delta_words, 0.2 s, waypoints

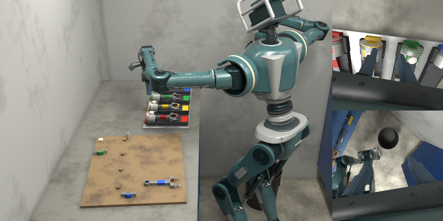R 508 842 2176, 0 100 1, 71 -1 71, 80. L -121 915 1881, 0 100 0, 19 0 98, 41. Base. Camera 1025, -2 48 88, 100 4 0

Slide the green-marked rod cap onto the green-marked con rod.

R right 0 L left 30 up 2 near 60 cw 9 open 31 B500500500
